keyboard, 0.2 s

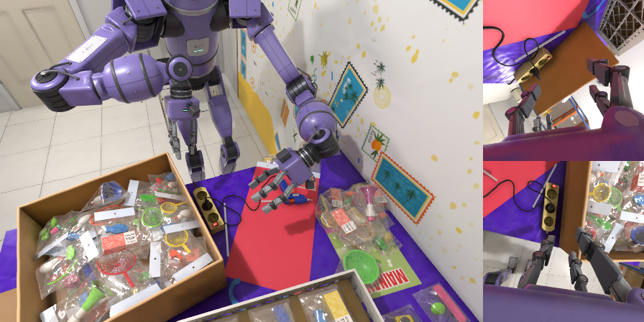R -190 622 611, -5 92 -39, -90 -21 -38, 36. L 44 677 473, -79 48 -38, 19 -40 -90, 96. Camera 1568, -1 75 67, 100 1 0

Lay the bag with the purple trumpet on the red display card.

L> d18 r6 s2 k5 e2 l5
